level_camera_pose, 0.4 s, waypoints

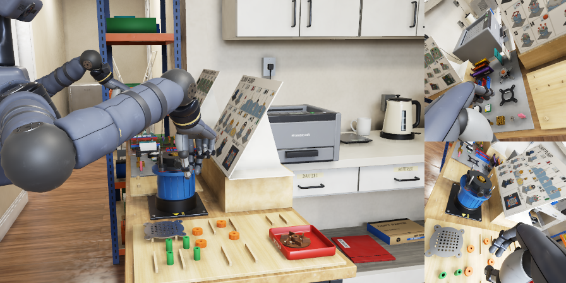R -52 254 911, 0 100 0, 29 0 96, 21, tips 16 30 123, 23 66 125, 6 66 124, -10 40 65, -21 39 58. L -321 206 1515, 0 100 0, -85 0 -53, 96, tips 15 12 123, 21 -106 124, 4 -106 125, -13 -107 122, -28 -104 102. Base. Camera 446, 0 20 98, 100 1 0
R487563478500600500529500596021t500500500i500500500m500500500r500500500l500500500 L420551629500600500415500447096t500500500i500500500m500500500r500500500l500500500 B500500500

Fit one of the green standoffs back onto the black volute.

R491587464501600500493500600030t499495501i500503501m500503501r500500502l500500501 L420552629500600500415500447096
